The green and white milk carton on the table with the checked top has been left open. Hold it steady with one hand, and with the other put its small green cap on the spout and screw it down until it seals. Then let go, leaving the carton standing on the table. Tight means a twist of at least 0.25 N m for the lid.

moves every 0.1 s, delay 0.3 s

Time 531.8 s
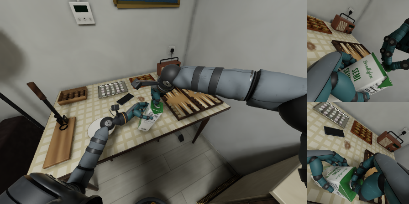C543 R502582343500600500479500598005t517537622i522550622m507564625r491540561l479539555e559526274 L495605346596527499497504400062t515491624i521415625m504414625r487414622l472415609e430614260

R495493502500483500500t499485503i501519503m500509500r499501503l500500502 L500493499499500496500
R495496502500481500500i501515502r500500502l500500502 L501492499499500493500
R495496502501481500500r500500502 L501491499499500491500l502504501
R495496501501481500500t499498500r500500502l500500502 L500493499499500490500
R495496501500481500500i500502500 L500495499499500490500t505481499i500508500r500502500l503503500
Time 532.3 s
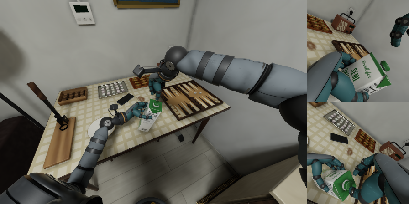C543 R500574344500600500458500591037t516521624i523571625m507575625r490540564l479539558e559528274 L495604345598522498497502400062t512491624i520415625m504414625r488414622l470415609e431614260

R494497502500481500500 L500497499499500490500
R495497501500481501500e485508506 L500498499499500490500t507481499l501501500
R498498499500481500500 L500499499499500492500i501509500l500502500
R501499498501481500500 L501498499499500493500t508481499r499502500
R501500497501481500500 L501498499499500495500
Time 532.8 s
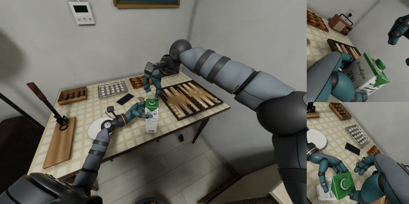C543 R497572346499600499429500570041t515519624i523575626m507575625r490540566l478539559e555534277 L495603346600503497497500400062t511491624i520414625m504414625r488415622l472416609e435616258

R501500497501484500500 L501498499499500497500
R500500497500492500500 Lt507482498m500505500l500503501
hold
R501500497
Lt507482498l500501500
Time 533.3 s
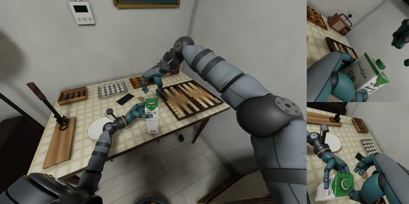C543 R497572346499600500412500547041t515519624i523575626m507575625r490540566l478539559e548537279 L495602346600495498497499400061t513490624i520414625m504414625r487415622l472416609e438617257

hold
hold
hold
R502500496
hold
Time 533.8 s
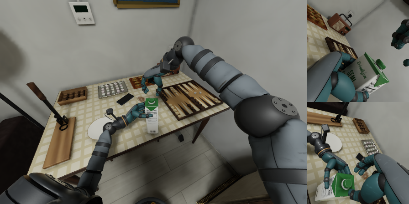C543 R497572346500600500412500547041t515519624i523575626m507575625r490540566l478539559e548537279 L495602346600495497497499400061t514490624i520414625m503414625r487415622l472416609e438617257

R501499497
hold
L500498498
L500498498502500501500
R501500497 L500498498505500502500
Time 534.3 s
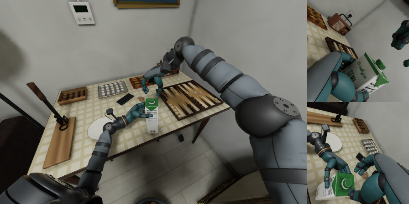C543 R497572346500600500412500547041t515519624i523575626m507575625r490540566l478539559e549537279 L495602346600495497497499400061t515490624i520414625m503414625r487415622l472416609e438617257

L500499498506500502500
L500500498505500501500
L500500499
L500500499
hold
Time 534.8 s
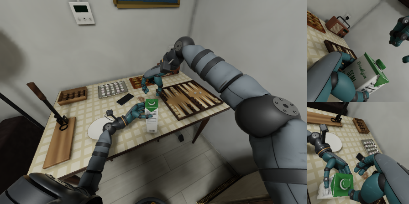C543 R497572346500600500412500547041t515519624i523575626m507575625r490540566l478539559e549537279 L495603346600498497497506400061t515490624i520414625m503414625r487415622l472416609e439617257

hold
L500500498500500501500t503490500i500506500m500503500
Lt500499500i500501500m500501500r500501500l500501500
Lt500501500i500499500m500499500r500499500l500499500
Lt500501500i500498500m500498500r500498500
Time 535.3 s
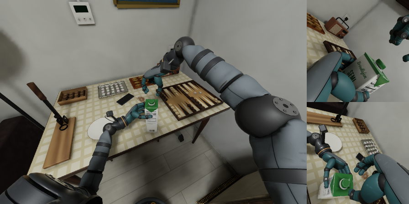C543 R497572346500600500412500547041t515519624i523575626m507575625r490540566l478539559e548538280 L494604346600498497497507400062t515491624i520414625m503414626r487415622l472417609e439617257

Lt501500500i500497500m500497500r500497500l500497500
Lt501501500i500497500m500497500r500496500l500497500
Lt501507500i500493500m500492500r500492500l500490498
Lt500508500i500495500m501494500
L501500499
